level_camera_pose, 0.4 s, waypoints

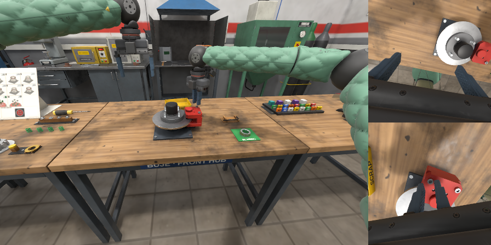R 64 273 643, 0 100 0, 63 0 -78, 20. L -193 121 581, 0 100 0, 99 0 10, 110. Base. Head -6 31. Camera 409, 0 53 85, 100 0 0
R516568411500600500563500422020 L452530395500600500599500510110 B500500500 E500500

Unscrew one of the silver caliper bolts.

R517570411500600500562500422020
